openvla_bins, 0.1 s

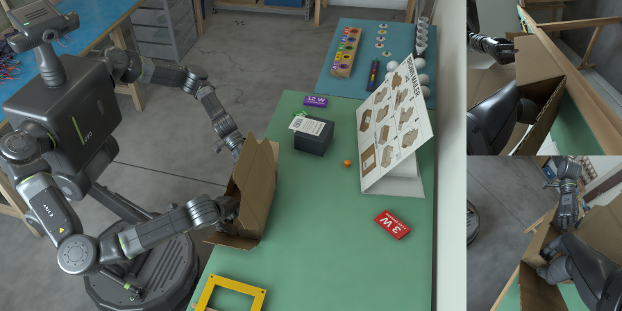R -20 205 1185, 22 71 67, 28 -70 66, 8, tips 15 33 124, 24 56 125, 5 56 126, -10 42 57, -22 41 51. L 98 79 1317, 84 51 17, 28 -69 67, 0, tips 15 -40 124, 25 -52 124, 6 -52 126, -10 -43 56, -22 -42 51. Base. Camera 1825, -9 -70 -70

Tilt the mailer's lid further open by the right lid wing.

128 128 128 128 128 128 89 128 128 128 128 130 128 129 129 128 128 128 128 128 128 128 128 128 128 128 128 128 1 128 128 128 128 128 128 128 128 128 128 128 128 128 128 128 128 128 128
